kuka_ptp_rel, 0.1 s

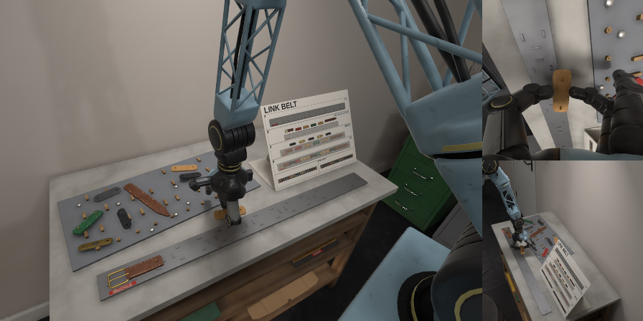R joints 2 39 -3 129 4 9 15, 559 -51 55, 6 -3 -100, 91 -40 6, 24, tips 0 -26 158, 30 99 175, 0 21 160, -30 100 175. Torso joints 550. Camera 161 298 633, 57 -57 -59, -67 -74 6

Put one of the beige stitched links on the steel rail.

PTP_REL {A1 -0.07, A2 0.74, A3 0.47, A4 0.87, A5 -1.10, A6 -1.40, A7 -1.33}
GRIP(9.4)
